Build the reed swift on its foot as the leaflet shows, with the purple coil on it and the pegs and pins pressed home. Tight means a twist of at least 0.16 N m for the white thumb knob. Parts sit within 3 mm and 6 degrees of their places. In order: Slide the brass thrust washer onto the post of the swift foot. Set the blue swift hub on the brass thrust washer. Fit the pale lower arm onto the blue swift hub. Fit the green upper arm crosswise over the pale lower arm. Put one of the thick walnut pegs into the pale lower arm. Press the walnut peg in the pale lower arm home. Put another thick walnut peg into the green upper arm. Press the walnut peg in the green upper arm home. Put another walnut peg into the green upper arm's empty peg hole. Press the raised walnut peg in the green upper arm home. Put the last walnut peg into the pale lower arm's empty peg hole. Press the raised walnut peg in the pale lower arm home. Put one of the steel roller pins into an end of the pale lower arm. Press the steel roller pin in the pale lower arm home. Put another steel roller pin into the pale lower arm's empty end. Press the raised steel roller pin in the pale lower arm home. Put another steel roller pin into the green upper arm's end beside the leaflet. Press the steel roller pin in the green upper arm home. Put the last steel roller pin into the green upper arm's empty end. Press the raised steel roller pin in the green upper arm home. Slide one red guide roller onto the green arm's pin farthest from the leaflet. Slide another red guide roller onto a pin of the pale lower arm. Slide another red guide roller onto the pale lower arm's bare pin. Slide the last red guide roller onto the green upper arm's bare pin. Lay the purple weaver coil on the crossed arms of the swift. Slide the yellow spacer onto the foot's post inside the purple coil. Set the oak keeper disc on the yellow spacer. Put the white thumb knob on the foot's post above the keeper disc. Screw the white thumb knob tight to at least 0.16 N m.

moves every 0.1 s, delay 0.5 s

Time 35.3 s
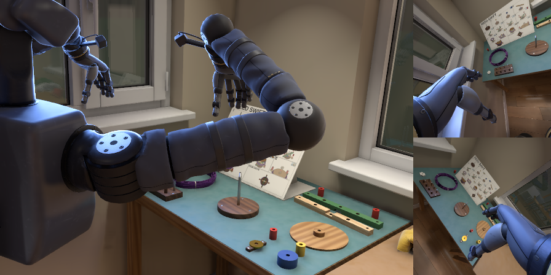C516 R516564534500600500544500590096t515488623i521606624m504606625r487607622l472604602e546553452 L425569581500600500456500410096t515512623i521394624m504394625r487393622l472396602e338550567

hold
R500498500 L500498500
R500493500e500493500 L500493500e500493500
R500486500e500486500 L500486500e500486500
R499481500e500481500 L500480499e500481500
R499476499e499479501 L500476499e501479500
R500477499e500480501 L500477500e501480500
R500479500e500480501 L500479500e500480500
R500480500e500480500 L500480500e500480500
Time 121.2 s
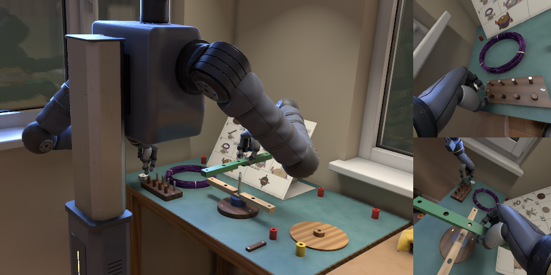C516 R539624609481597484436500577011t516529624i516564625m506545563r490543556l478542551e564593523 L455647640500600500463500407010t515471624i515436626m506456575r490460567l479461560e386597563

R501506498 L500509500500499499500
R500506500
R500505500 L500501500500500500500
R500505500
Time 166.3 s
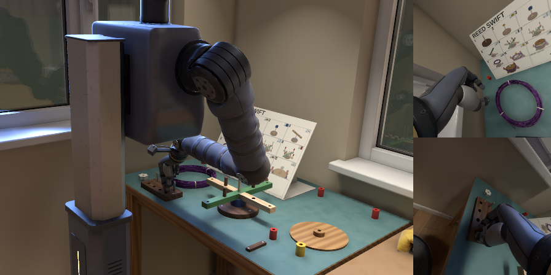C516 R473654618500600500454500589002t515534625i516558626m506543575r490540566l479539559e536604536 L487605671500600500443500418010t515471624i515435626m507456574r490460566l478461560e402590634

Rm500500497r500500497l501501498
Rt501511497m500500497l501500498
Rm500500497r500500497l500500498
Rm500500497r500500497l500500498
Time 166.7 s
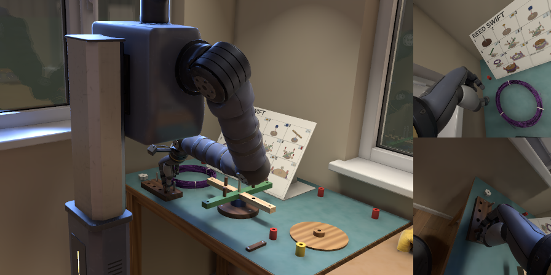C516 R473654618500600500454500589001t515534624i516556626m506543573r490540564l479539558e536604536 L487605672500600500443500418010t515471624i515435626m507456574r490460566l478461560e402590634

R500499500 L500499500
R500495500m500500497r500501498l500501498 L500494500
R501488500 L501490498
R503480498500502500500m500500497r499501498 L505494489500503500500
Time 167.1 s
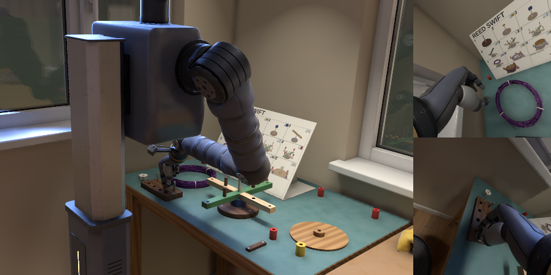C516 R473654618500600500454500589000t515535625i516557626m506544569r490540561l479539555e536604536 L488605671500600500443500418010t515471624i515435626m507456574r490460566l478461560e402590634

R508475496500504500500 L509501479500506500500
R519473491500507500500t502511496m500501498r500501499l500501499 L513511469500509500500
R530473486500510500500 L516520463500511500500
R538475482500512500500 L518525460500512500500
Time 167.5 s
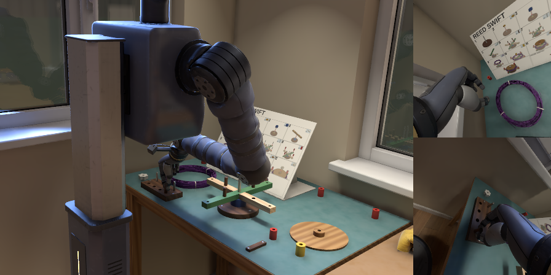C516 R473653618500600500454500589000t515535625i516557626m506544566r491540558l479540553e537604536 L487604672500600500443500418010t515471624i515435626m507456574r490460566l478461560e402590634

R542477480500512500500t502511497r499502499e526496477 L518528460500512500500
R544481479499512500500 L518530460500512500500
R544483480499513499500 L518531461500512499500
R544485479500513499500 L517532462500512499500
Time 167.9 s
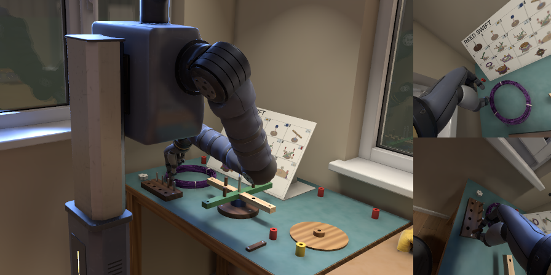C516 R479642616500600500462500592000t515535624i516557626m506544563r490541557l478541551e540603534 L492606661500600500435500424010t515471624i515435626m507456574r490460566l478461560e404591634

R545487479500512500500 L516532463500512500500
R546489479499512500500 L515532464500512500500
R546491479499512500500 L514532467500512500500
R546495479500513500500e518489467 L511530475500510500500
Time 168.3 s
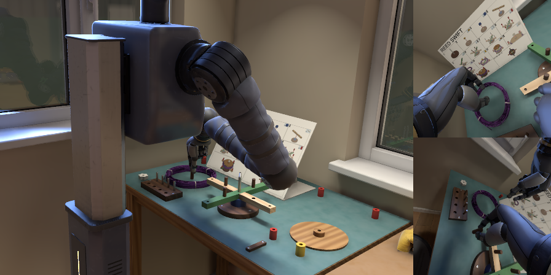C516 R498632607500600500480500598001t515535624i516557626m506545563r490543556l478541551e552602524 L501619644500600500422500437010t515471624i515435626m507456574r490460566l478461560e405597628

R546499479500513500500 L507526484500507499500
R544504480500512499500 L503520492500504499500
R540512481499511499500 L500514497
R529519486500509500500 L500507500
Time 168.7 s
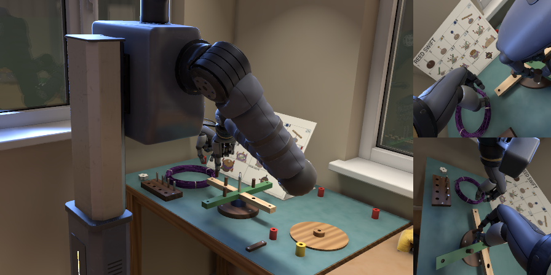C516 R518627599500600500499500600001t515535624i516557626m506545563r490543556l478541551e561600511 L508633628500600500412500453010t515471624i515435626m507456574r490460566l478461560e408603621

R517523492500508500500
R507521497
R502514500
R500507500
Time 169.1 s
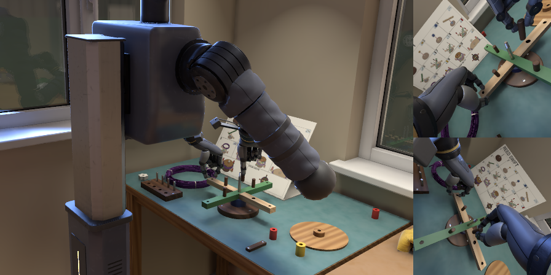C516 R538627590500600500518500598001t515535624i516557626m506545563r490543556l478541551e568596496 L511644622500600501408501461010t515471624i515435626m507456574r490460566l478461560e409605617

hold
hold
hold
hold
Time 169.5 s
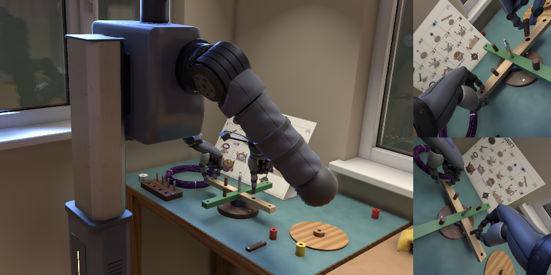C516 R545636587500600500527500596001t515535624i516557626m506545563r490543556l478541551e567596488 L511645622500600501408501461010t515471624i515435626m507456574r490460566l478461560e408605616

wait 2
R500502501499501500500 L499501499499500501500
R501505502497501500500 L498501499
R501506501497500500500
R500505501
R500504500 L500501499
R500503500 L500502499
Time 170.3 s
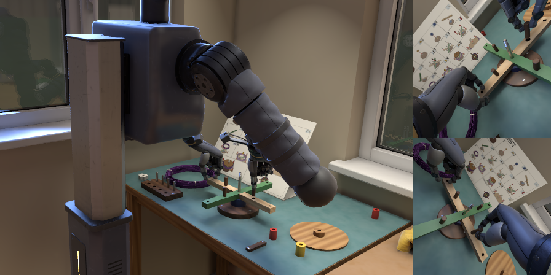C516 R545637587500600500527500596001t515535624i516557626m506545563r490543556l478541551e566597488 L511645622500600501408501461010t515471624i515435626m507456574r490460566l478461560e408605616

R500503500
R500504499 L499502500
R500504499
R501504499
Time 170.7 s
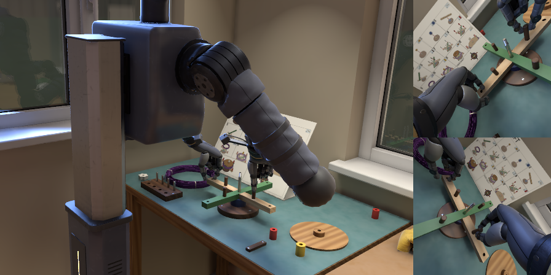C516 R545639587500600497527503596001t515535624i516557626m506545563r490543556l478541551e566597489 L511645622500600500408499461010t515471624i515435626m507456574r490460566l478461560e408605616

L500502500
R500504499
hold
hold
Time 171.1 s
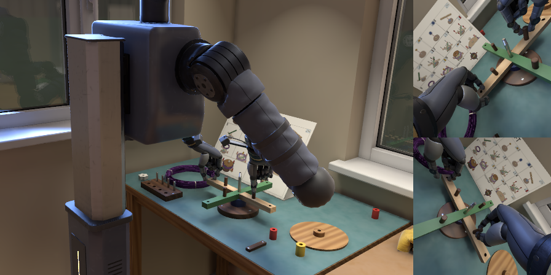C516 R545640587500600497527503596001t515535624i516557626m506545563r490543556l478541551e565597489 L511645621500600500408500461010t515471624i515436626m507456574r490460566l478461560e408605616

hold
R500501500t501505499i501494498 Li499500500
R500499501t499500500i500499500 L500501500
Rt500499500i500502500
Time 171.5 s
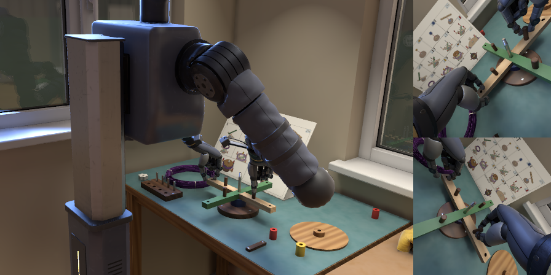C516 R546641587501600497527503596001t515535624i516556626m506545563r490543556l478541551e565598489 L511645621500600500408500461009t515471624i515436625m507456574r490460566l478461560e408605616

R500499500t500498500i500503500 L500500500
R500494499t501497500i500504500
R500489499t500494499i499508499m500500502r500499502l500499502
R500485497t500496499i499506499m500497504r501497503l500499504
R499484494t500499500i499503499m500499507r500499505l500499503
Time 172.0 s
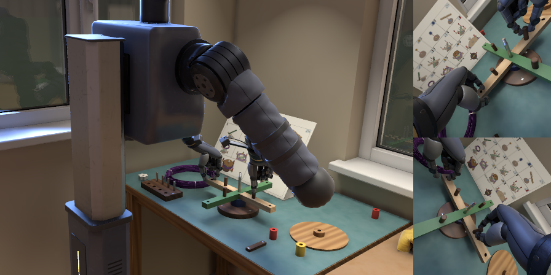C516 R546641588501600497527503596001t515534625i516557626m506545563r490543556l478541551e565598489 L511646621500600500408500461009t515471624i515436625m507456574r490460566l478461560e408605616

R497490490m500500504r500499503l501499505 Li500500499
R497498488m500500503r500501504
R498503492m500500502r500501504l501499504
R499506497m500500502l500500502
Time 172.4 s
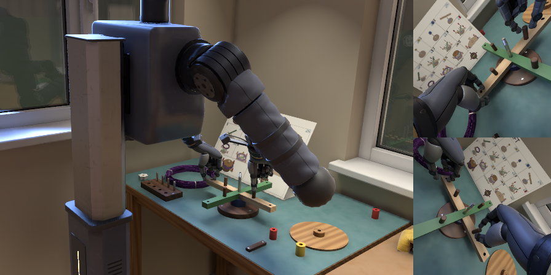C516 R546638587500600497527503596008t515530625i516562626m506545563r490543556l478541551e566597489 L510646621500600500408499461009t515470624i515436626m507456574r490460566l478461560e408605616

R500508500m500500502r500500502e501499500
R500508500m500500502l500500501 L500501500i500500501
R500506500m500500502r500499501
R500506499m500500502 L500502500i500499501
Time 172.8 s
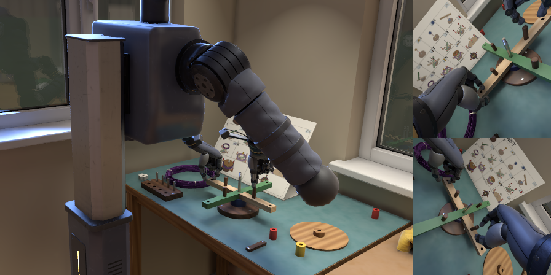C516 R545634584500600497527503596010t515529625i515565625m507543569r490541561l478540557e567596487 L511646621500600500408499461009t515470624i515436625m507456574r490460566l478461560e408605616

R501505499i499502501r500499501
Rm499501502
R501504500i499504502
Ri499506502m500501501 Li499498501
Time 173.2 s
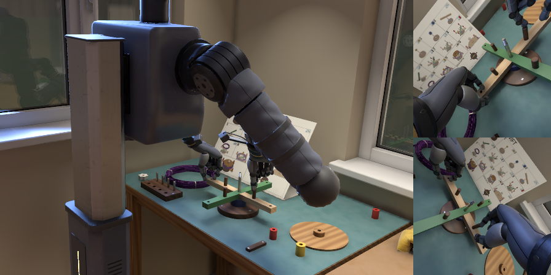C516 R545636583501600497527503596009t515529625i515564625m507543571r490542565l478539559e567595486 L511645621500600500408500461009t515470624i515436624m507456574r490460566l478461560e408605616

Ri499507502
hold
Ri499508502 Li499497500
Ri498508502
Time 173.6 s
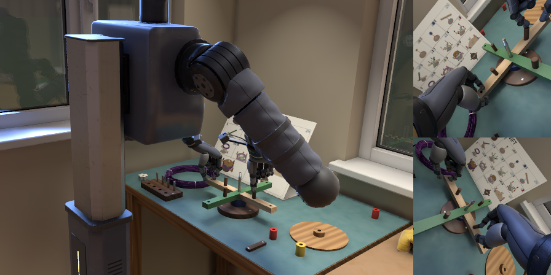C516 R545637583501600498527502596007t515529625i516561624m506543573r490541566l478539560e567596485 L511645621500600500408500461009t515470624i515437625m507456574r490460566l478461560e408605616

Ri498508502
Ri499507501 Li499497500
Ri499506500
Li499497501
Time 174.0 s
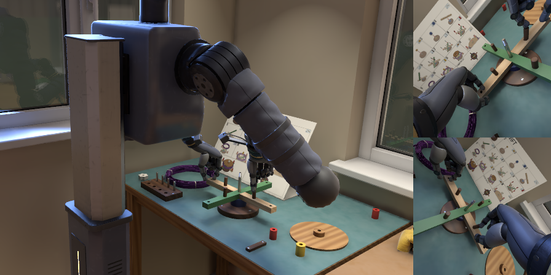C516 R545637583501600498527502596008t515529625i516561625m506544574r490540566l478539560e567596485 L511645621500600500408500461009t515470624i515437626m507456574r490460566l478461560e408605616

Ri499503500
R501505499
R502507500i500502500 L500503501
R503508501i500501500 L500504501
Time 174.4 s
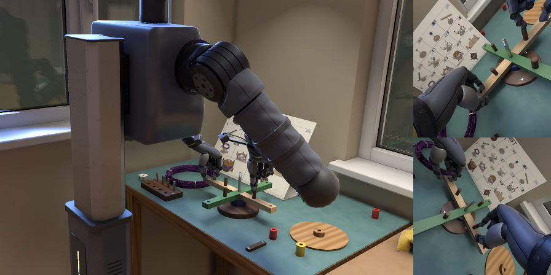C516 R545636583501600498527502596011t515529625i515566626m507544575r490540566l478539560e567596485 L511645621500600500408500461009t515470624i515436625m507456574r490460566l478461560e408605616

R503510500 L500505501
R502512499i499502501 L500505501
R502513498 L500506501
R502514497
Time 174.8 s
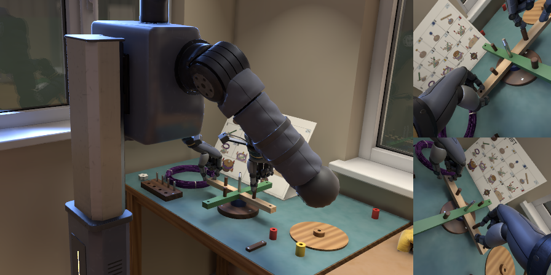C516 R545637583501600498527502596011t515529625i515567626m507544575r490540566l478539560e567596485 L510645621500600500408500461010t515470624i515435626m507456574r490460566l478461560e408605616

hold
Ri499504502
hold
Ri499505502
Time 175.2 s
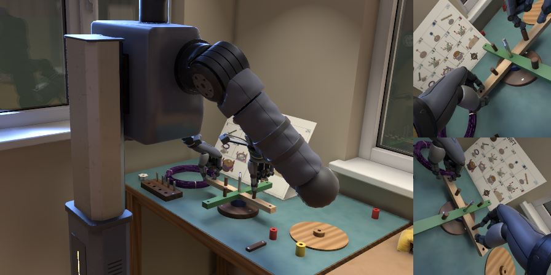C516 R545637584501600499527501596010t515529625i515564625m507544575r490540566l478539560e567596485 L511645621501600500408501461010t515470624i515436626m507456574r490460566l478461560e408605616

hold
Li500498500
Ri499507502
hold
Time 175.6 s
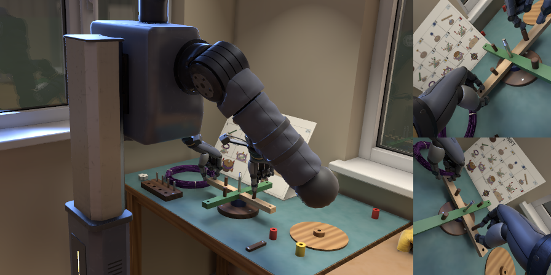C516 R545637584501600500527500596009t515529625i515563625m507544575r490540566l478539560e567596485 L511645621501600500408501461009t515470624i515436626m507456574r490460566l478461560e408605616

Rt500503499i500502501 Li499497501
R501508498t500507498i500496499m500500498r500500499l501500499 L499504500i499496501
R501505498t500511497i501492497m500500497r500500497l501500497 L500502500
R500500499i501493498m500500497 L500501500
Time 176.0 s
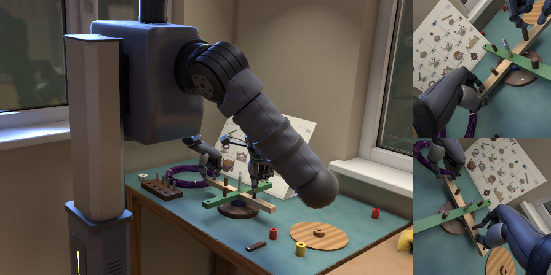C516 R545638584501600499527500596009t515529625i515562625m507544575r490540566l478539560e567596485 L511645621501600500408501461009t515470624i515436625m507456574r490460566l478461560e408605616

R499495500m500500497r500500497l501500497 L500497500
R498489501t500492502i499507502m500499500r500500499l500500499 L499492500
R497485501500499500500m500500502r500500502l500500502 L498486503500498500500i500501500
R493480504500497500500r500501503 L495481510500495500500i500502500
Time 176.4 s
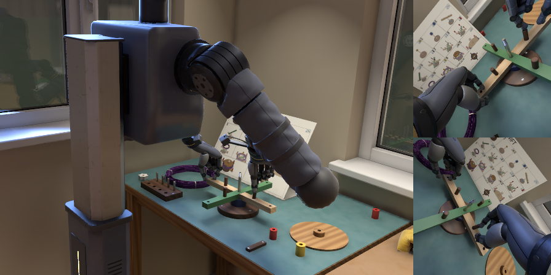C516 R545638584501600499527501596007t515531624i516562625m507544574r490540566l478539560e567596485 L511645621501600500408501461009t515470624i515436625m507456574r490460566l478461560e408605616

R486477510500495500500m500500502r500500502 L492477519500493500500i500502500
R473480518500493500500i500501501r500500502l500500501 L488474529500490500500
R463487525500491500500l500500501 L485471536500488500500
R457494529500491500500e490509542 L483471540500487500500
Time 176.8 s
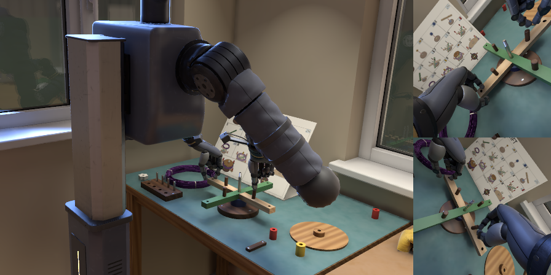C516 R545637583500600497527503596000t515540622i517555623m507544571r490540562l479539556e567596486 L511644621500600500408500461011t515470624i515433626m507456574r490460566l478461560e408605616

R456500530501491501500 L483471541500487500500
R456504529501491501500 L483472542500487501500
R456507528501491500500 L482472542500487501500
R456510529501491500500 L482473542500487500500
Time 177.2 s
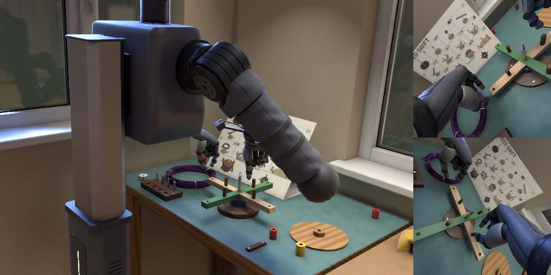C516 R538627587501600497520503598007t515531624i516562625m507543574r490540565l479539559e568596494 L507634629500600500413500451010t515470624i515435626m507456574r490460566l478461560e406603620

R456512529501491501500 L483475540500487500500
R457514528501491500500e477503532 L485478536500489500500
R458515527501491500500e477501530 L487481530501491500500
R460517527501491501500e478497529 L490486522501493501500
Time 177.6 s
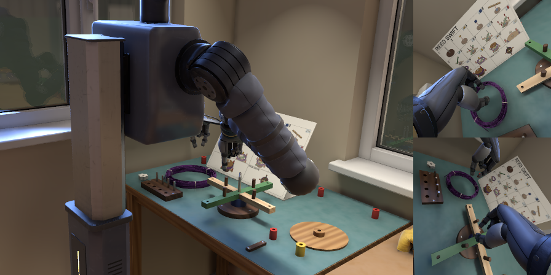C516 R519626600500600498506502600007t515531624i516563626m507543574r490540566l479539560e561600512 L499621647500600500424499435010t515470624i515435626m507456574r490460566l478461560e403597627

R462518524501492501500e485491529 L494491514500495501500
R469519520501493500500e487493523 L498496507
R479519515501495500500e487498513
R490517507501497501500
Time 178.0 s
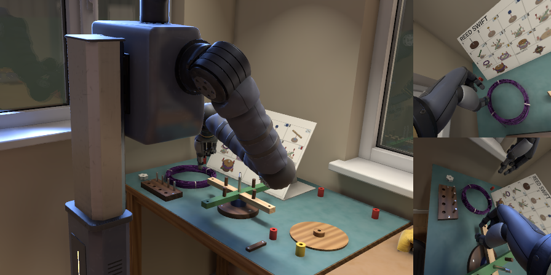C516 R499631612501600499492502600007t515531624i516563626m507543574r490540566l479539560e550602527 L491610664500600499438499422010t515470624i515435626m507456574r490460566l478461560e402591632

R497513501 L500500499
R500507499
hold
hold
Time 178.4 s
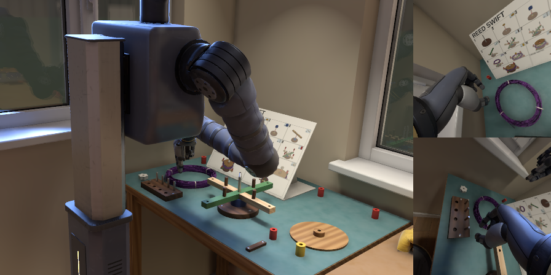C516 R482639623501600499480501598007t515531624i516563626m507543574r490540566l479539560e541600540 L488605671500600499444499417010t515470624i515435626m507456574r490460566l478461560e402589635

hold
hold
R501503499
R501508499
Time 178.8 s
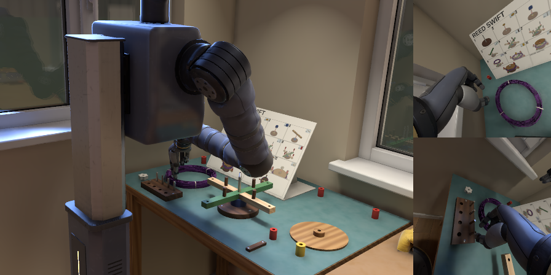C516 R479645624500600500477500597007t515531624i516563626m507543574r490540566l479539560e538600540 L488605671499600499444499417010t515470624i515435626m507456574r490460566l478461560e402589635

R500513499500499500500
R500515499
R500514499
R500510500
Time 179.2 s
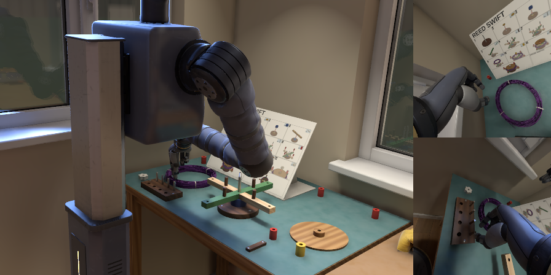C516 R479645625500600500477500597007t515531624i516563626m507543574r490540566l479539560e538601540 L488605671499600499444499417010t515470624i515435626m507456574r490460566l478461560e402589635

R500505500
hold
hold
R500500500
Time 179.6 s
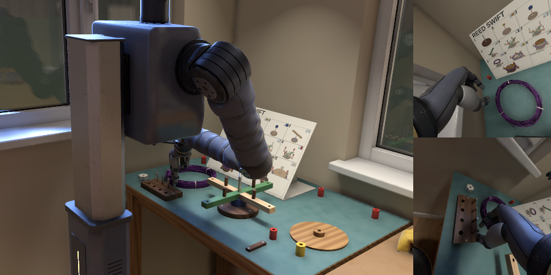C516 R480649624500600500477500597007t515531624i516563626m507543574r490540566l479539560e538602539 L488605671499600499444499417010t515470624i515435626m507456574r490460566l478461560e402589635

Rt500503501i500495500
Rt499504501i500494500
Rt500505500i501494500
Rt500506500i501494500
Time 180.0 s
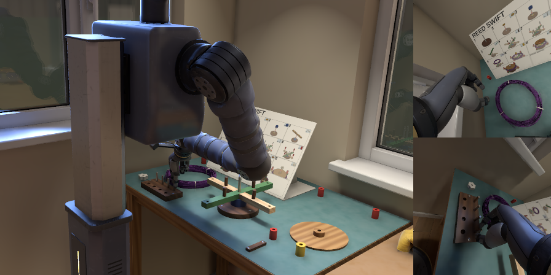C516 R480653624500600500476500597007t515531624i516563626m507543574r490540566l479539560e537602538 L488605671499600499444499417010t515470624i515435626m507456574r490460566l478461560e402589635

Rt500506500i501494500
Rt500502499i500497499
Rt501506497i501493497r500500499l500500499
Rt501510496i501489496m500500497r500500497l500500497
Rt501511496i502490496l501500497
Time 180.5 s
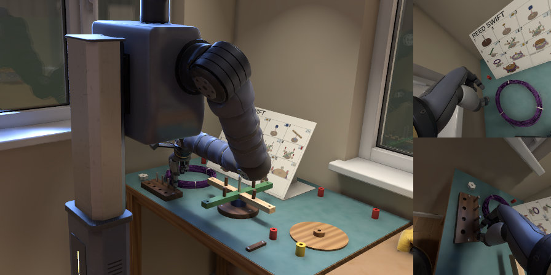C516 R480653624500600500476500597000t515535625i516557626m507543574r490540566l479539560e537602538 L488605671499600499444499417010t515470624i515435626m507456574r490460566l478461560e402589635

Ri502490496m500500497r500500497
Ri502490496m500500497r500500497l501501498
Rt501510497m500500497l501500498
Rm500500497r500500497l500500498
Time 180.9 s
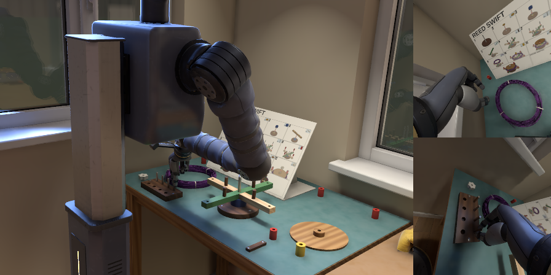C516 R480653624500600500476500597000t515536624i516555626m507543574r490540566l479539559e537602538 L488605671499600499444499417010t515470624i515435626m507456574r490460566l478461560e402589635

Rm500500497r500500497l500500498 L500499500
R500495499 L500494500
R501489499m500500497r499501497l500501498 L501490498
R503481498500501500500 L505494489500503500500
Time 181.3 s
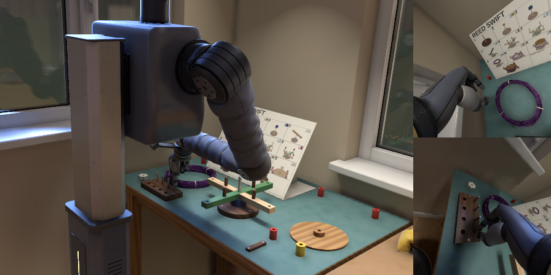C516 R480653624500600500476500597000t515537624i517555626m507544569r490540562l479540556e537602538 L488605671499600499444499417010t515470624i515435626m507456574r490460566l478461560e402589635

R507476495500503500500 L509501478500506500500
R518475487500506500500m500501498r500501499l500501499 L513511469500509499500
R529478480500509500500e524499483 L516520463500511499500
R536481475500510500500 L517525460500512500500
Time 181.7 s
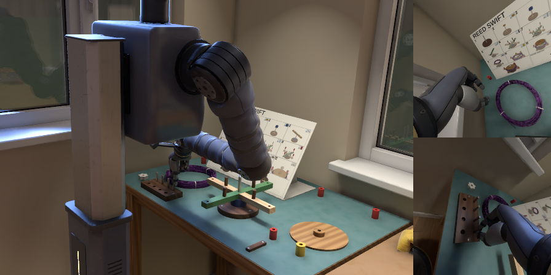C516 R480652624500600500476500597000t515537624i517555626m507544566r491540559l479540553e537602538 L488604671499600499444499417010t515470624i515435626m507456574r490460566l478461560e402589635

R539483473500510500500r500501499 L517528459500513500500
R540486472499510500500 L517530460500513500500
R540489472499510500500 L517530461500512500500
R540490472500510500500 L516531461500512499500
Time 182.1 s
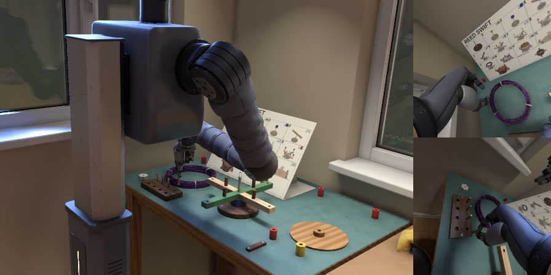C516 R485641620500600500483500599000t515537624i517555626m507544563r490541557l478541552e541602537 L492606661500600500435500424010t515470624i515435626m507456574r490460566l478461560e403590634

R541491472500510500500e522493466 L516533462500513499500
R541492471499510500500e522490466 L515533464500513500500
R541492472499510500500 L514532468500511500500
R541494472499510500500 L510530475500509499500
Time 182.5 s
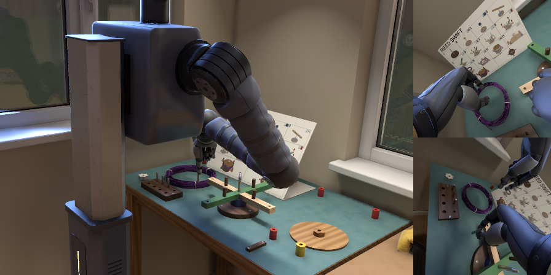C516 R501635610500600501497499600000t515537624i517555626m507545563r490542556l478542551e553601525 L499617646500600500423500436010t515470624i515435626m507456574r490460566l478461560e405596629

R541496471500510500500 L507526483500508499500
R541497471500510500500 L503520492
R541498472500510500500e512483462 L501514497
R540501473499510499500e510482463 L500507499
